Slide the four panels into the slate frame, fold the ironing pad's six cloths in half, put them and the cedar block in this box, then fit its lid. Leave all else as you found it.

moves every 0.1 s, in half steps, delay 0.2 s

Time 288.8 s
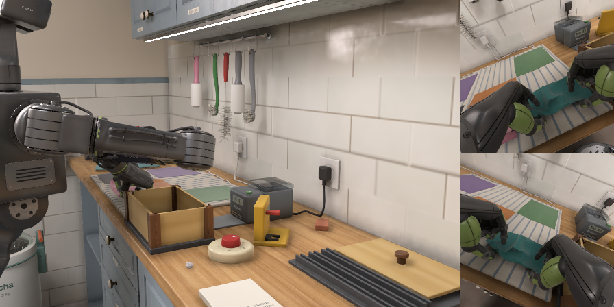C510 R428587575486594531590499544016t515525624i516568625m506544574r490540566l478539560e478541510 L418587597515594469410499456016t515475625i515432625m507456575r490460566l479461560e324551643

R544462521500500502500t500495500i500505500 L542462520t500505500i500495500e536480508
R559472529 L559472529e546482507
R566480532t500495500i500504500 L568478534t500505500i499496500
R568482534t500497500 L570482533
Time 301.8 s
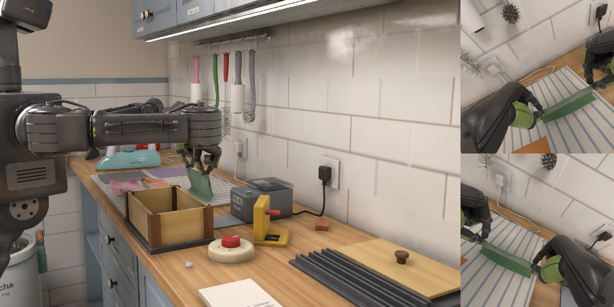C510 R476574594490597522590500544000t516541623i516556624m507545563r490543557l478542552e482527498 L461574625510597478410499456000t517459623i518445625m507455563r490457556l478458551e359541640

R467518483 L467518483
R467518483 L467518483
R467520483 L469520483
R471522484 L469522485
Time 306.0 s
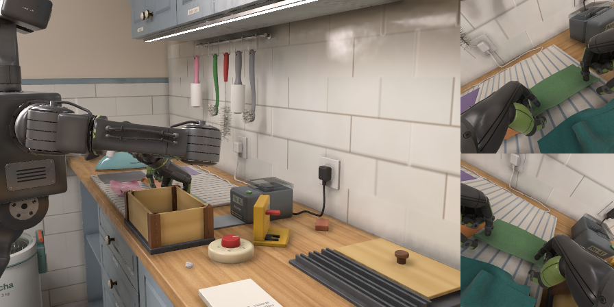C510 R455589584489597522590500545013t515528625i515567625m506544575r490540566l479539559e481537498 L441590615510597477410499456013t515473624i516434625m506457574r490460566l479461559e342550643

R478472487502500502500t500503500i500496500 L490470489498500498500t500496500i500503500m501500500
R467480481504500501500t500506499i500495499m500500499 L485478480i500504499m500500499
R462490478504500501500t500504500i501495500m500500499 L478486473496500499500t500499501i500502501m500500501
R455496475504500501500t500505499i501495499 L475490468495500497500i500501500
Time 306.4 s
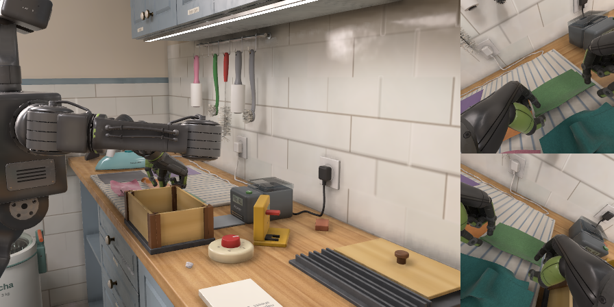C510 R451584581489597523590500545008t515531625i515564625m506543574r490540566l479539559e482534498 L439585613510597477410499456007t515469624i516437625m507457574r490460566l479461559e341548644

R451498469505502503500t500509497i501491497m500500497r500500497l500500497 L472494466495500497500t500496499i500504499m500500499
R454498467t501515495i502486495 L472494464495500497500t500496500i500504500m500499500
R458502468505502503500t501510497i501492497m500500497r500500497l500500497 L476498465496500499500t500497499i500503499
R466510477t501507498i501494498m500500497r500500497l500500498 L484510474498500498500t500492498i501507498m500500498r500499498l500500498
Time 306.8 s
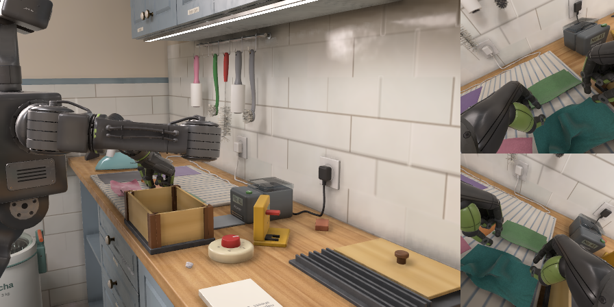C510 R441583577487596526589500545000t516541622i517553622m506543571r490540564l479540557e481536501 L433584606513595473410500456002t515466624i516441625m506456574r490460566l479461559e337549644

R473520484502500502500t500499501i500501501m500500497r500500497l501501498 L491522483498500498500t500499500i500501500m500501500r500500501l501500500
R482530489t500496501i499504502m500500497r500500497l500500498 L494528489t500495499i501505499m500501499r500500499l500500499e493510497
R490534489t500497501i499503501m500500497r499501498l499500498 L496526490t501491497i502510497m500500497r500500497l500499498e498506498
R498530488t500502500i500499500m500500499l499500499 L498520490t500501500i500499500m500500501r500500501l500500501
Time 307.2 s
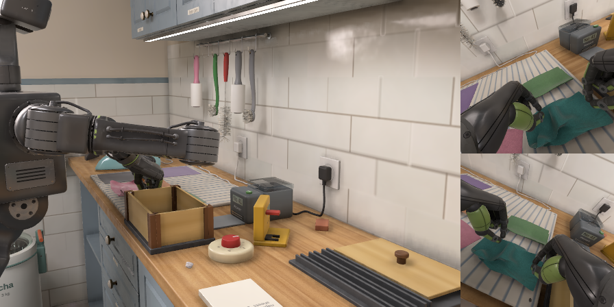C510 R435587574487595527589499545000t515539623i516555624m506544567r491540560l480540554e480539503 L430589602514595471410500455000t516461623i517447624m506457573r490460565l479461558e335552643

R502526488t501509497i502492497 L499512492t500501501i499498501m499500500r500499500l501500500
Rt501513495i502488495m500501499r500501499l500501499 L501504494t500503501i499496501m500500502r500500502l500501502
R504516487505504505500m500501498r500501498 Lt500496499i500504499m500500499r500500499l500500499
Rt500502499i500498499m500500497r500501497l500501498 Lt501489496i502511496m500500497r500500497l500500498
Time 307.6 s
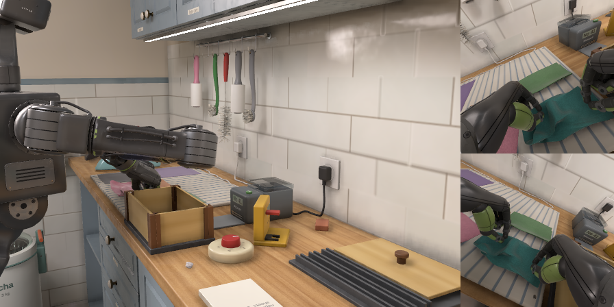C510 R434590574488596525589498546000t515543622i517553623m506544566r490541558l479541553e479541505 L430592602514595471411500455000t516462623i516445624m506457573r490460565l479461559e335553643

Rt500496501i499503501m500500497r500501498l499501499 Lt501486495i502513495l501499497
Rm500500501r500501500l499500501 Lt499504502i499495502m500500503r500500502l500500502
Rm500500503r500500502l500499502 Lm500500502r500501503
Rt501505499i501496499r500500503l500499503 L503496493m500500502r500500502l500501502
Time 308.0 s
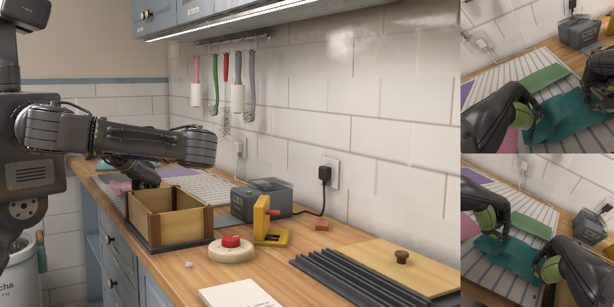C510 R434590574489596525589498546000t515539623i516555624m506544564r490542557l478541552e479541505 L430591601514595471410500455000t515461624i516446625m506457573r490460564l479461558e335553643

Rt501512496i502489496m500500501r500500501l500500501 Lm500500501r500500501l500500501
Rt501512496i502489496m500500499r500501499l500500499
Rt501506498i501494498m500500497r500501497l500501498 L501498496
Rt500497501i500503501l500501498
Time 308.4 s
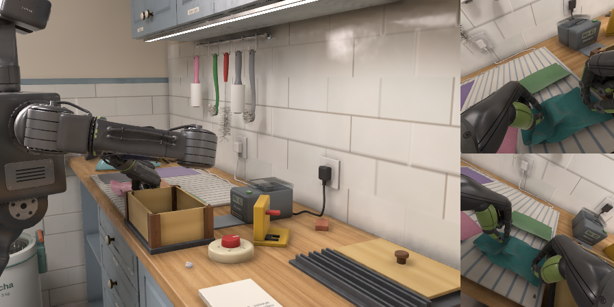C510 R434590574489596525589498546000t515543622i517553623m507544566r490542558l479541553e479541505 L430591601514595471410500455000t514463625i516444626m506457574r490460566l478461559e335553643

Rm500500499r499500499l499500500
Rm500500502r499500502l500499502
R504510487507504507500t500505498i500496498m500500503r500499503l500499503
R504510489507502507500t501511496i501489496m500500502r500500501l500500502
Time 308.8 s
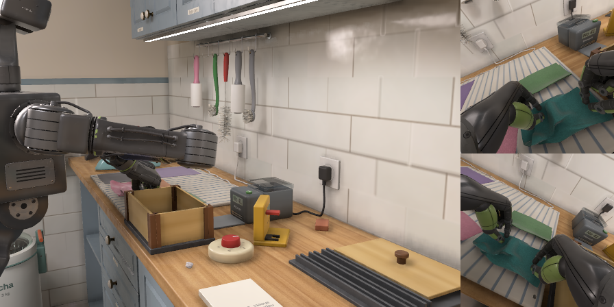C510 R434590574489596525589498546000t515540623i517556624m507544564r490542557l479541551e479541505 L430591601514595471410500455000t514463625i516443626m506457574r490460566l478461560e335553643

R503510491507498505500t501512496i501489496m500500499r500501499l499500500
R503508495505496505500t501507498i501494498m500500497r500501497l499501498 L501498496
R502506498503496506500t500497501i500503501l500501498
R502504502503494504500i500504501m500500499r500500499l501500500
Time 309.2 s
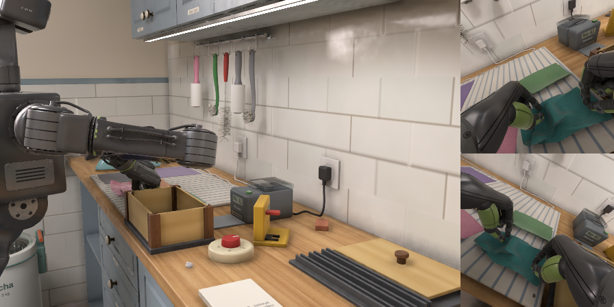C510 R434590574488596524587499549000t515543622i517553624m507544564r490543557l478541552e479541505 L430591601514595471410500456000t514463625i516443626m506457574r490460566l478461560e336553643

R501502504503492504500t500493501i499506502m500499509r500498508l501497509
R499498506500490502500t500495501l501497510
R497494507500490500500
R495494505500492500500r499500502l500500502
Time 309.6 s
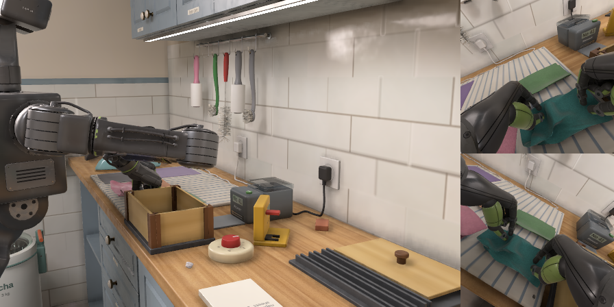C510 R434591575486597522584500554000t515537624i516559626m507543571r490541563l479539558e480540504 L431591601514595471410499456000t514463625i516443626m506457574r490460566l478461560e335553643

R497496505498494498500m499500502r499500502
R498496502498494498500l500500499
R498498502r500500501
R498498500500498500500
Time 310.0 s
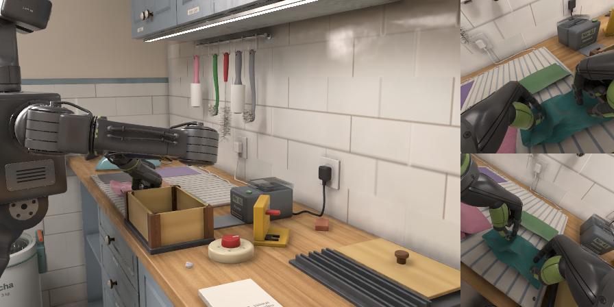C510 R433590576486597520581500559001t515536624i516560626m506543574r490540566l479539560e480539505 L430591601514595471410500455000t514463625i516443626m506457574r490460566l478461560e335553643

Rt500501500
hold
hold
R500498498500498500500
R500500498
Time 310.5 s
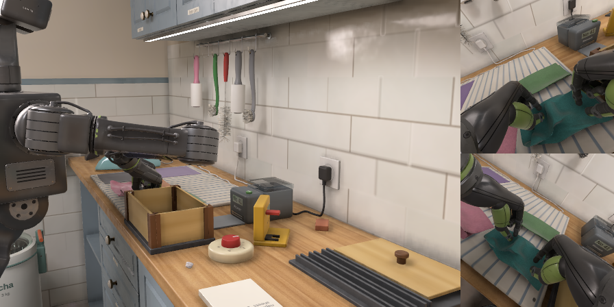C510 R433590577486597519581500559000t515537624i516560626m506543574r490540566l479539560e480539505 L430591601514595471410500455000t514463625i516443626m506457574r490460566l478461560e335553643

R498500498500498498500
R498500498500496498500
R498500500498494498500
R498500500498494498500
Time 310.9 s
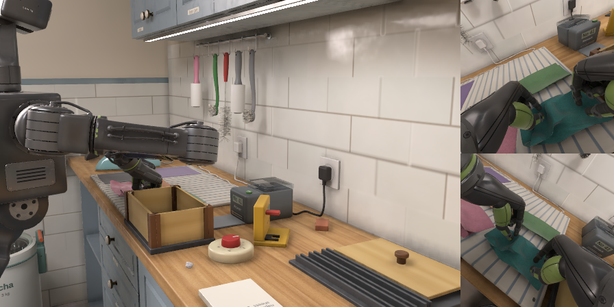C510 R433590577486597519579500561000t515537624i516560626m506543574r490540566l479539560e480538505 L430591601514595471410500455000t514463625i516443626m506457574r490460566l478461560e335553643

R498500500500494498500
R500500498500492498500
R500502498498492498500
R498502500498494498500
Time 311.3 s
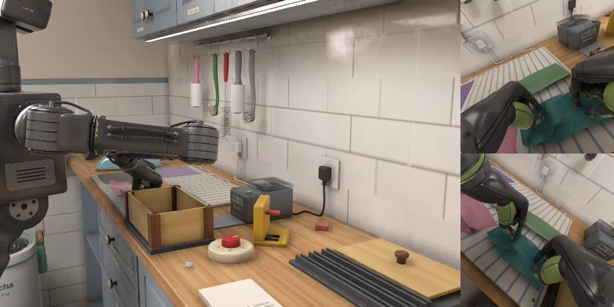C510 R433591577487598517576499565000t515537624i516560626m506543574r490540566l479539560e480538504 L430591601514595471410500455000t514463625i516443626m506457574r490460566l478461560e335553643

R498500500500494498500
hold
R500500498500498500500
R498500498500498500500
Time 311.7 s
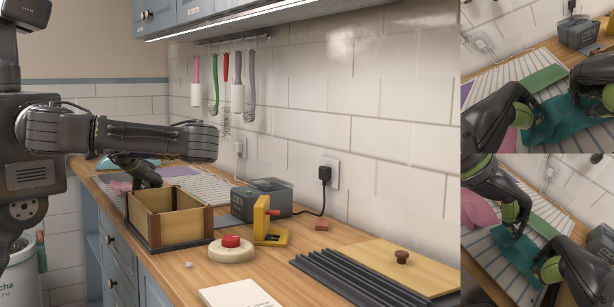C510 R433591577487598515573499568000t515537624i516560626m506543574r490540566l479539560e480537504 L430591601514595471410500455000t514463625i516443626m506457574r490460566l478461560e335553643

hold
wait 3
R500500498 L500500498
R500502498 L500504498
R500504498 L498506498
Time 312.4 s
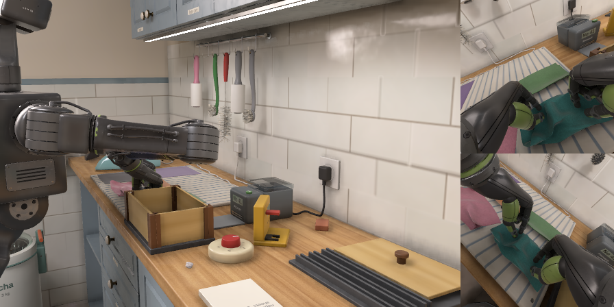C510 R433592577487598515573499569000t515537624i516560626m506543574r490540566l479539560e480538504 L431592601514595471410500455000t514463625i516443626m506457574r490460566l478461560e335553643

R500504498 L498504498
R498504498i500499500 L500504498
Rt500503499i500495498
R498502498t501510497i502489496m500500497r500500497l500500498 L500502498
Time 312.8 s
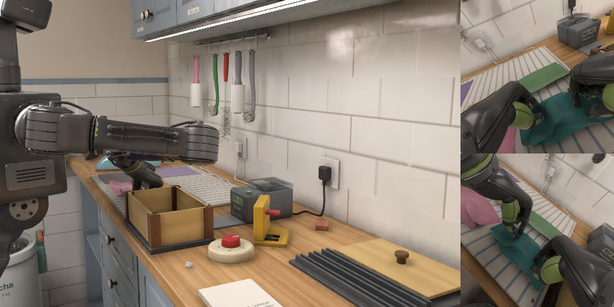C510 R433593577487598515573499569000t515537624i516559626m506543574r490540566l479539560e480538504 L431593601514595471410499455000t514463625i516443626m506457574r490460566l478461560e335554642

Rt502516494i503484493l501500497 L498502498t501500500
R500500498t501512495i502488495m501500497r500500497 L495502505
Rt501510496m501500497r500500497l501501497 L494504511
R500500498m500500497 L494502515
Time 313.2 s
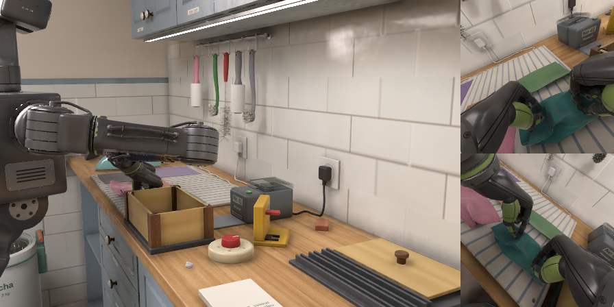C510 R433593577487598515573499569000t515542622i517552623m506543571r490540563l479539557e480539504 L430593601514595471410500456000t516463625i516443626m506457574r490460566l478461560e334554642

Rm500500497r500500497l500500498 L493502519i500499500
Rm500500497r500501497l500500498 L491502520t497501499
R500502498m500500497l500500498 L491502520
Rm500500497r500501497l500501498 L493502517
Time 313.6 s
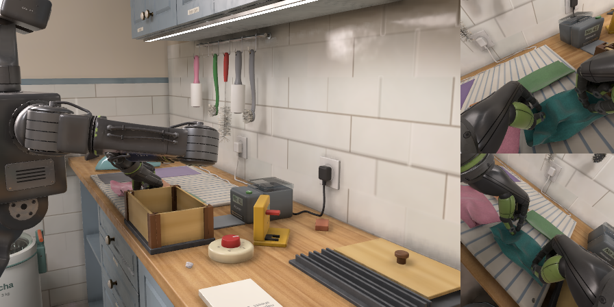C510 R433593577487598515573499569000t515542622i517552623m507544567r490541559l479539554e480539504 L429593605514595471410500456000t517463624i516444625m506457574r490460566l478461560e331553643

R500500498m500500497l500501498 L493502517t497501500
Ri502490496m500501498r500501498 L493502517t499498499i500503499
Rl500501499 L493502517t500491498i501509497m500500497r500500498l501500498
Rm500501499r500501499 L493502517t501486495i503514494r500500497
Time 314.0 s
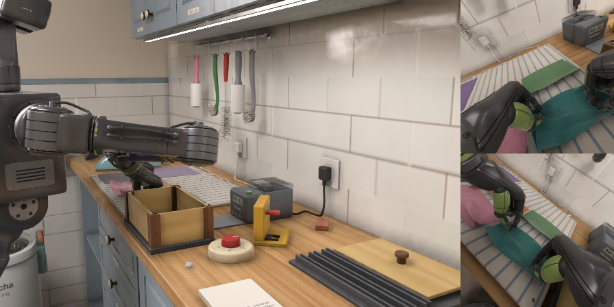C510 R433593577487598515573499569000t516542622i517552623m507544564r490542557l478541552e480539504 L428593608514595471410500456000t516463624i516444625m506457574r490460566l478461560e328552643

R500502498r500501499 L493502517t500487495i502512495m500500497r500500497l501499497
L496500511t499490496i501509496m500500497r500500497
L497500505t499491497i501508497m500500497r500500497l501500498
Lt499492497m500500497r500500497l500500498
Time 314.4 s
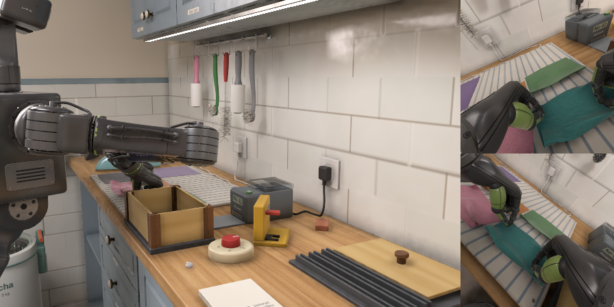C510 R433593577487598515573499569000t516542622i517552623m507545563r490543556l478541551e480539504 L427594612514595471410500456000t518459622i517449624m506457570r490460562l479460556e326551643

Lt499493498i501507498m500500497r500500497l500500498
R500498498 Lt499495498i501506498m500500497l500500498
Lm500500497r500499497l500499498
Lt498494498m500500497l500499498
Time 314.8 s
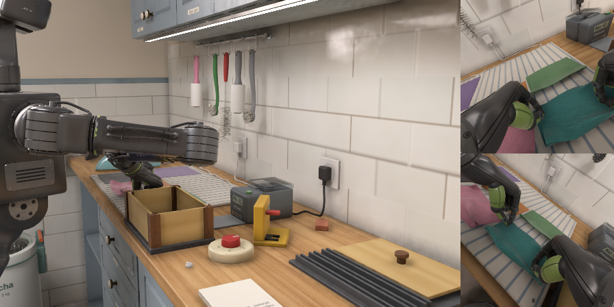C510 R433593577487598515573499569000t515542622i517552623m507545563r490543556l478541551e480539504 L427594612514595471410500455000t518459623i517449624m506456566r490460559l479460553e326551643

Lm500499498
Lr499499499
Rt501507497i501493497m500500502r500500501l500500501 Lt498496499i500504499m500500501r499499501
Rt500498500i499501500m500499505r500498506l501499503 Lt498502500i500497500m500501505r500501502l501501503
Rt500491502i498508502m500500506r500498505l501498507 Lt498508501i499492501m500501509r500501505l501501507
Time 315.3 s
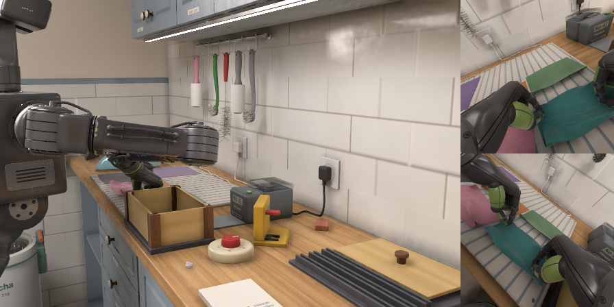C510 R433593577487598515573499569000t515542622i517552623m507545564r490542557l478541552e480539504 L427594612514595471410500455000t518459623i517448624m506456564r490459557l479459552e326551643

Rt500490502i498509502m500499508r500498507l500499504 Lt497509501i498491501l500501506
Rt500490502i499509502 Lt497509502i498491501m500500505
Rt499492502i498509502r500500504l500500502 Lt497509502i499491501r500500502l500500502
Rt499492502m499500502 Lt497509502i499492502m500500502r500500502
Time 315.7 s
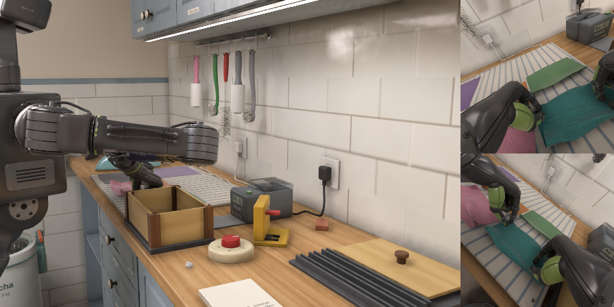C510 R433593577487598515573499569000t516536623i516558625m507544572r490540564l478540557e480538504 L427594612514595471410500455000t517463623i516443624m506457573r490460562l479461558e326551643

Ri498507502 Lt496509502i499497501r500500502
Ri499507501m500500501l500500501 Li500500501r500500502
Rt499492501i499507501 Lr500500502
Lt496509501i500499500
Rt499492502 Lt495509502
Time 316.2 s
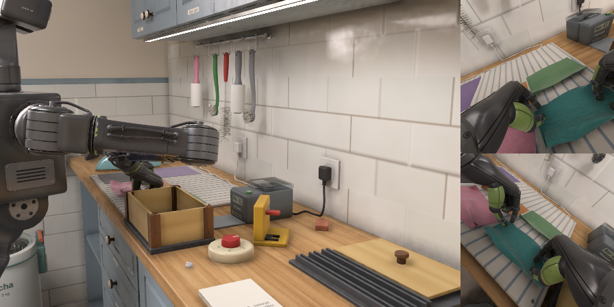C510 R433593577487598515573499569004t515533624i516561625m506544574r490540566l478540559e480538504 L427593612514595471411500455004t516467624i516439625m506457575r490460566l479460560e326551643

Rt499495501i499504501 Li499499500
R498496498t500503499i500497499m500500499 L497496496
R498488498t501510497i502489497m500500497r500500497l501500498 L495490497t496504501i500502500
R498474498t502515495i503484494 L497476496t499498500
R498460500t501511496i502490496m500500497r500500497l501501497 L498460498t501494499
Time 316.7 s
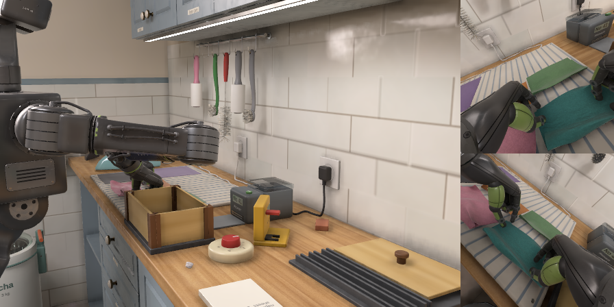C510 R433592577487598515573499569000t515537623i516557624m507544573r490540565l478540559e480538504 L427592612514595471411499455010t513472626i515438626m506457575r490460566l479460560e326551643

R492458511t499493503i499507503m500500502r500500502l500499502 L493456507t502495499i500501500
R484464525t499496502i499504502l500499502 L487462518
R476476540t499494502i498506502l500499503 L477474534
R472488553i499503501l500500501 L469488545502500502500
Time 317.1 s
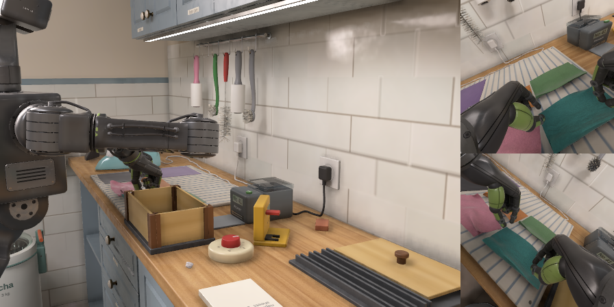C510 R431584580487598515573499569000t515537624i516557625m507544573r490540565l479539559e480533508 L425584614514595471411500455003t514466625i516440626m506457575r490460566l479460560e324547644

R469494560 L464494552
R467496560500498500500 L464496552
R467498558 L465496550
R468498556500500500500 L465496550
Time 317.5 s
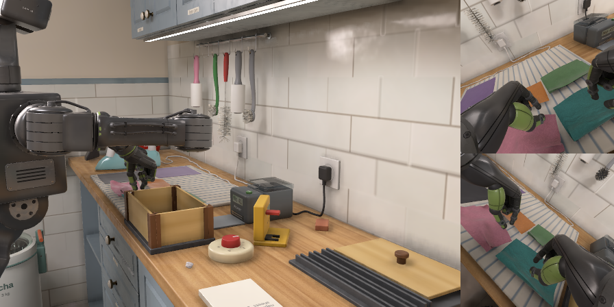C510 R425583593487598514572500569002t515535624i516559626m507544574r490540566l479539560e474533521 L418583625513595472411500455003t515466625i516440626m506457575r490460566l479460560e314543644

R470496555 L465496550
R471496557 L467496550502500502500
R469496558 L465496550
R468496556 L467496548
